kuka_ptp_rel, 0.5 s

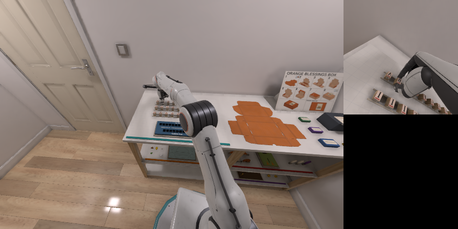R joints -36 46 60 -36 50 25, 741 454 41, 0 -1 -100, 98 19 0, 8, tips 21 44 177, 23 83 179, 9 62 105, -14 57 94, -31 55 85. Torso joints 363. Base. Camera 21 180 633, 69 19 -70, 27 -96 0

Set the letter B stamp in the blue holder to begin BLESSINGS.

PTP_REL {A1 0.01, A2 -1.46, A3 -1.17, A4 0.22, A5 2.87, A6 -2.30}
GRIP(0.0)
SET_thumb({thumb_x 0.9, thumb_y 6.0, thumb_z -2.6})
SET_index({index_x 1.4, index_y -8.2, index_z -3.6})
SET_middle({middle_x 0.1, middle_y 0.1, middle_z -6.5})
SET_ring({ring_x 0.1, ring_y 0.1, ring_z -6.5})
SET_little({little_x 1.1, little_y 1.5, little_z -6.2})
